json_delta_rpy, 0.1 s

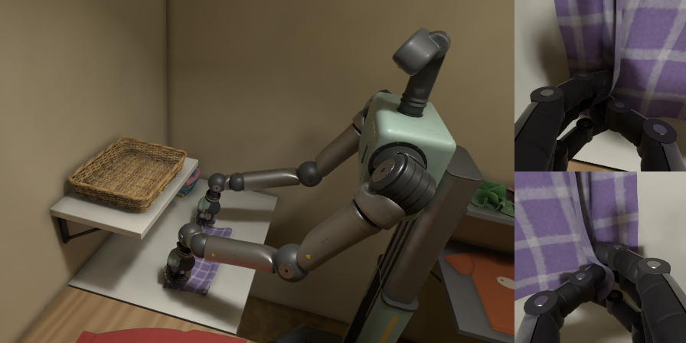R 653 -142 827, 22 1 -98, 98 4 22, 0, tips 0 -4 145, 23 -2 145, 0 10 150, -23 -7 142. L 642 161 827, 23 -2 -97, -97 7 -23, 0, tips 0 3 144, 23 2 145, 0 -10 149, -23 6 143. Base. Camera 296 934 1833, 12 -84 -53, -97 -22 13

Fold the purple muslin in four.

{"right": {"position": {"x": 3.3, "y": 0.0, "z": 0.9}, "thumb": {"thumb_x": 0.0, "thumb_y": -13.0, "thumb_z": 5.0}, "index": {"index_x": 0.0, "index_y": 11.0, "index_z": 2.0}, "middle": {"middle_x": 0.0, "middle_y": 12.0, "middle_z": 2.0}, "ring": {"ring_x": 0.0, "ring_y": 11.0, "ring_z": 2.0}}, "left": {"position": {"x": 3.9, "y": -1.2, "z": 0.7}, "thumb": {"thumb_x": 0.0, "thumb_y": 13.0, "thumb_z": 5.0}, "index": {"index_x": 0.0, "index_y": -12.0, "index_z": 3.0}, "middle": {"middle_x": 0.0, "middle_y": -10.0, "middle_z": 3.0}, "ring": {"ring_x": 0.0, "ring_y": -11.0, "ring_z": 3.0}}}
